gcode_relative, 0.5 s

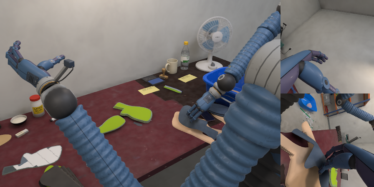R 528 -42 805, 51 15 -85, -25 97 2, 21, tips 15 26 144, 23 75 142, 6 50 142, -10 57 137. L 600 618 1275, 87 -47 14, -40 -85 -35, 116, tips 15 27 139, 23 -111 142, 6 -111 142, -11 -111 137. Camera -229 779 1550, 73 -48 -49, -56 -83 -2

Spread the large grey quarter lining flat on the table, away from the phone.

T1 G91 G1 X0.2 Y0.2 Z46.1 A0.0 B0.0 C0.0 S18.8
T1 M100 (middle) 0.0 -1.3 0.5
T1 M100 (ring) 0.0 -0.9 0.0
